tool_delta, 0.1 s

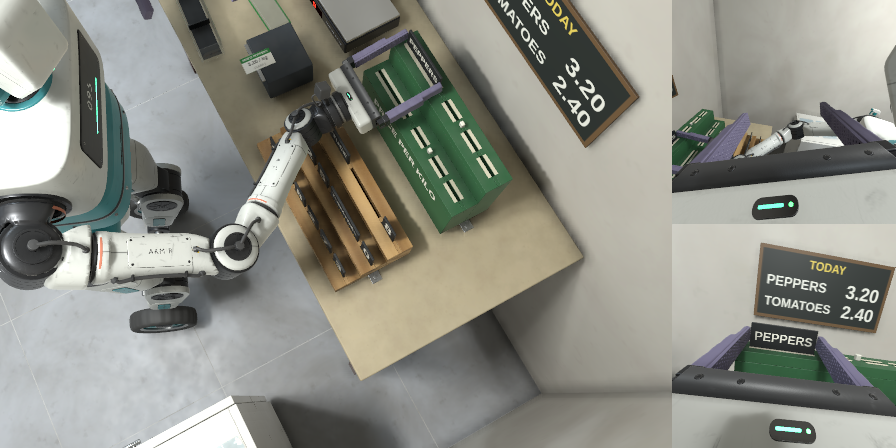R 178 1089 627, 87 -17 46, 47 0 -88, 119. L -198 796 559, 42 20 -88, -81 -35 -47, 128. Base. Camera 1312, 1 96 27, 100 -2 0

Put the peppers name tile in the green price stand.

R499500480500500500504 L500501500 B500500500
